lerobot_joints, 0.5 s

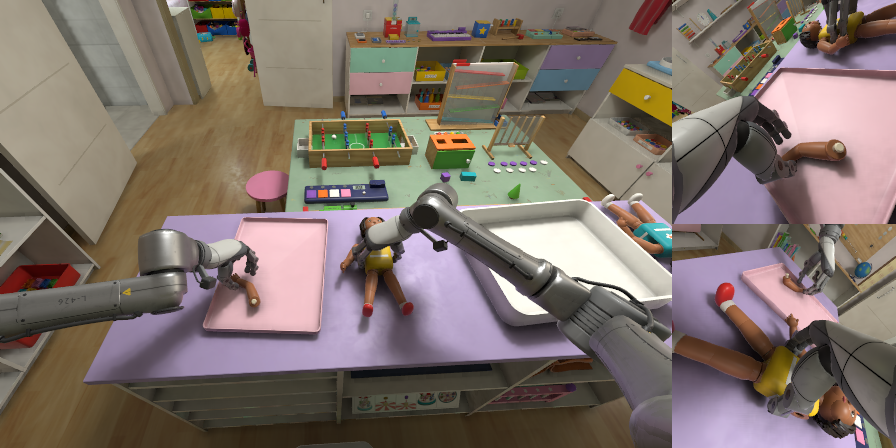R joints 34 40 -39 104 75 -71 -43, 590 -141 769, 8 0 -100, 0 100 0, 73, tips 11 6 134, 24 95 135, 7 95 135, -11 47 61. L joints 42 66 -74 122 30 -43 54, 550 210 779, -3 -4 -100, -85 53 0, 36, tips 14 -25 134, 26 -77 135, 7 -77 135, -11 -43 72. Torso joints 690. Base. Head -3 46. Camera 136 -4 1390, 69 -4 -72, -5 -100 0
{"right_j1.pos": 34.4, "right_j2.pos": 40.1, "right_j3.pos": -38.8, "right_j4.pos": 104.1, "right_j5.pos": 74.6, "right_j6.pos": -70.9, "right_j7.pos": -43.2, "right_grip.pos": 70, "right_thumb_x.pos": 11.3, "right_thumb_y.pos": 6.0, "right_thumb_z.pos": 133.8, "right_index_x.pos": 24.4, "right_index_y.pos": 95.0, "right_index_z.pos": 135.2, "right_middle_x.pos": 6.5, "right_middle_y.pos": 94.8, "right_middle_z.pos": 135.3, "right_ring_x.pos": -11.2, "right_ring_y.pos": 46.8, "right_ring_z.pos": 60.6, "left_j1.pos": 41.9, "left_j2.pos": 66.2, "left_j3.pos": -74.2, "left_j4.pos": 122.4, "left_j5.pos": 30.0, "left_j6.pos": -43.0, "left_j7.pos": 53.7, "left_grip.pos": 34, "left_thumb_x.pos": 14.4, "left_thumb_y.pos": -24.8, "left_thumb_z.pos": 133.6, "left_index_x.pos": 25.8, "left_index_y.pos": -76.8, "left_index_z.pos": 135.3, "left_middle_x.pos": 6.9, "left_middle_y.pos": -76.5, "left_middle_z.pos": 135.2, "left_ring_x.pos": -10.9, "left_ring_y.pos": -43.3, "left_ring_z.pos": 71.5, "t1.pos": 690.1, "forward.pos": 0.0, "left.pos": 0.0, "turn_left.pos": 0.0, "pan.pos": -3.0, "tilt.pos": 45.8}

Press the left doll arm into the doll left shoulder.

{"right_j1.pos": 34.4, "right_j2.pos": 40.1, "right_j3.pos": -38.8, "right_j4.pos": 104.1, "right_j5.pos": 74.6, "right_j6.pos": -70.9, "right_j7.pos": -43.2, "right_grip.pos": 82, "right_thumb_x.pos": 10.4, "right_thumb_y.pos": 0.3, "right_thumb_z.pos": 133.7, "right_index_x.pos": 25.4, "right_index_y.pos": 101.5, "right_index_z.pos": 135.3, "right_middle_x.pos": 6.6, "right_middle_y.pos": 101.5, "right_middle_z.pos": 135.4, "right_ring_x.pos": -11.1, "right_ring_y.pos": 44.8, "right_ring_z.pos": 69.6, "left_j1.pos": 40.0, "left_j2.pos": 64.6, "left_j3.pos": -74.1, "left_j4.pos": 120.4, "left_j5.pos": 27.8, "left_j6.pos": -42.0, "left_j7.pos": 53.6, "left_grip.pos": 32, "left_thumb_x.pos": 14.4, "left_thumb_y.pos": -24.8, "left_thumb_z.pos": 134.6, "left_index_x.pos": 25.7, "left_index_y.pos": -75.1, "left_index_z.pos": 135.3, "left_middle_x.pos": 6.9, "left_middle_y.pos": -74.3, "left_middle_z.pos": 135.3, "left_ring_x.pos": -11.0, "left_ring_y.pos": -43.4, "left_ring_z.pos": 71.2, "t1.pos": 690.2, "forward.pos": 0.1, "left.pos": 0.0, "turn_left.pos": 0.0, "pan.pos": -3.0, "tilt.pos": 45.8}
